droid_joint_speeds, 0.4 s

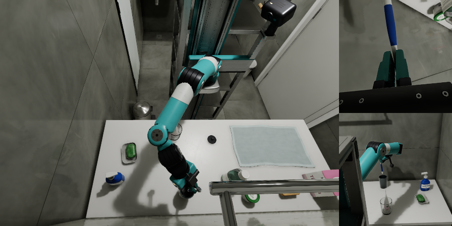R joints 33 57 57 -57 38 150, 842 -271 259, 48 48 -73, -70 71 0, 7. Torso joints 914. Camera 890 -394 915, -51 7 -86, 6 100 4

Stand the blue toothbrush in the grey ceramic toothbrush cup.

[-0.03, 0.18, 0.17, 0.21, -0.24, -0.33, 0.94, 0.000]
